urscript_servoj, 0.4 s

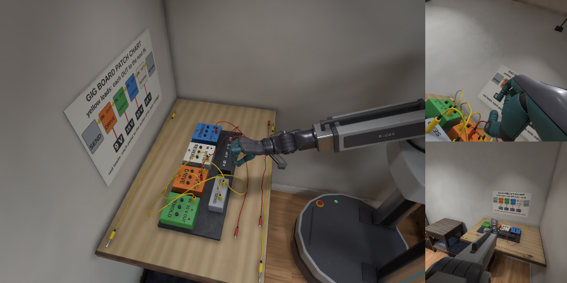R joints -16 69 34 -38 26 35, 698 262 192, 69 41 -60, 51 31 80, 8, tips 18 29 104, 18 67 105, 6 36 87, -9 31 78, -18 33 71. Torso joints 695. Base. Camera 548 820 902, 25 -64 -72, -94 -35 -1
servoj([-0.2762, 1.2101, 0.034, -0.6563, 0.4480, 0.6089])
rq_move(233)
set_thumb([0.018, 0.029, 0.104])
set_index([0.018, 0.067, 0.105])
set_middle([0.006, 0.036, 0.087])
set_ring([-0.009, 0.031, 0.078])
set_little([-0.018, 0.033, 0.071])
set_torso([0.695])
set_base([0.000, 0.000, 0.0000])

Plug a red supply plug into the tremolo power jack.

servoj([-0.3368, 1.2253, 0.039, -0.5590, 0.3291, 0.6661])
rq_move(234)
set_index([0.018, 0.067, 0.106])
set_middle([0.006, 0.037, 0.086])
set_base([0.000, 0.000, -0.0001])
